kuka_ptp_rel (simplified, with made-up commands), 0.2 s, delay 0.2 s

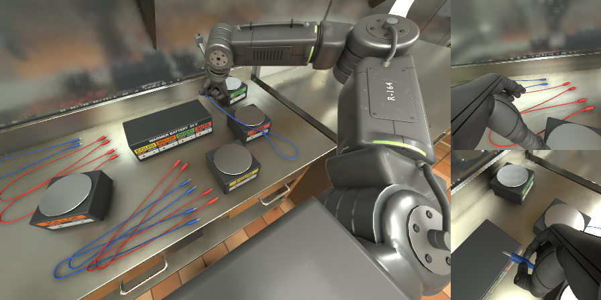R joints 116 52 -113 103 83 -71 143, 582 -223 234, 35 55 -76, 22 -84 -50, 1, tips 15 29 91, 16 48 92, 5 37 54, -8 36 48, -18 35 44. L joints 114 80 -116 103 85 -37 57, 562 364 209, 20 -51 -84, -94 -34 -3, 81, tips 13 10 103, 18 -89 104, 3 -90 105, -11 -90 102, -24 -88 86. Torso joints 790. Base. Head -30 51. Camera 121 -33 554, 54 -32 -78, -51 -86 0

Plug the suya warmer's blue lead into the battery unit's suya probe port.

R: PTP_REL {A1 -0.03, A2 0.04, A3 0.00, A4 -0.09, A5 0.03, A6 0.02, A7 -0.13}
R: GRIP(0.0)
L: PTP_REL {A1 -0.02, A2 -0.10, A3 -0.01, A4 -0.05, A5 -0.02, A6 0.01, A7 0.06}
SET_base({forward 0.1, left 11.4, turn_left 0.01})
